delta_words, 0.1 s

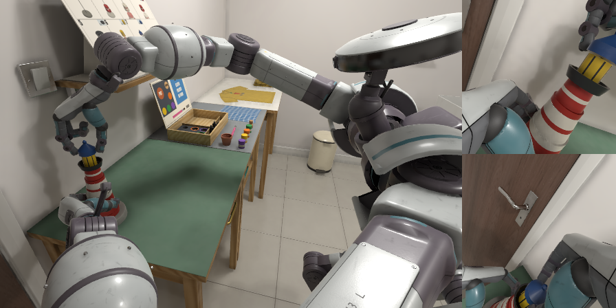R -370 313 571, 1 100 0, -97 1 -25, 23, tips 21 30 153, 22 90 155, 9 55 87. L -371 489 561, 5 50 87, 100 2 -7, 65, tips 25 -15 153, 31 -98 154, 6 -102 154. Base. Camera 1359, 2 49 87, 100 -3 0

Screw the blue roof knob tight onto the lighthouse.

R left 2 down 1 near 1 tipaway 0 open 3t491499500i509502500m500500499 L down 12 tipright 1 close 15t499472496i498519497m499510499 B500500500
